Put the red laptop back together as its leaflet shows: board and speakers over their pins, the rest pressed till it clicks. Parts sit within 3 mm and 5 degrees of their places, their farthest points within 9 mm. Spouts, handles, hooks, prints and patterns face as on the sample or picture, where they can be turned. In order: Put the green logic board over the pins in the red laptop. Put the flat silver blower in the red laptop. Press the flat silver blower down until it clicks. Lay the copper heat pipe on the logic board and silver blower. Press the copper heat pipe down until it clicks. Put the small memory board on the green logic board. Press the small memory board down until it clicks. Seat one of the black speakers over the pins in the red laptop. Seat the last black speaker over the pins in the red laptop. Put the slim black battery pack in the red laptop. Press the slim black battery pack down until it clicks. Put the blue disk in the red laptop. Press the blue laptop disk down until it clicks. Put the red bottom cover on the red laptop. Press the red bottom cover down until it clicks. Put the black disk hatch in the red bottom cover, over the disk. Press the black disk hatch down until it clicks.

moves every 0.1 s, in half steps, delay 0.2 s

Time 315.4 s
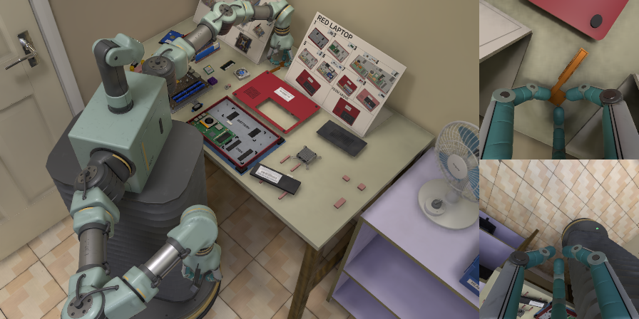C552 R482787382500600500421500561014t500485646i513507646m487507647e429737336 L549833639508599491402506481027t500520635i519489635m481488635e487757609

Li496501497m505501497
Li495501497m505501497
Lt500497498i494501497m506502496
Li493502496m507502496
Lt500496498i492502496m508503496
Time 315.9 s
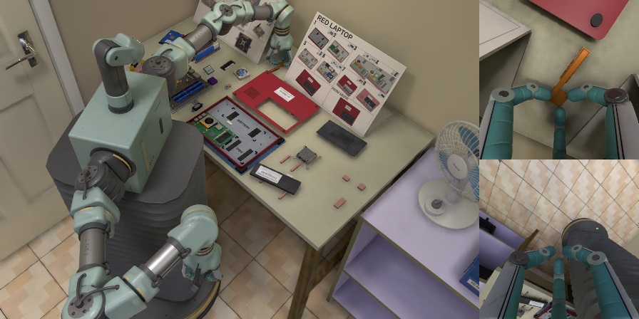C552 R482787382500600500421500561014t500485646i513507646m487507647e429737336 L549834639508599491402506481028t500523632i520490632m480490632e487757609

L499494498i492503496
L499490498t500495498i491503495m509504495
L497480497i490504494m510504494
L497466497t500494497m511505494
L489450491i489505493m511505493
L479438481t500493496i488505493m512505493
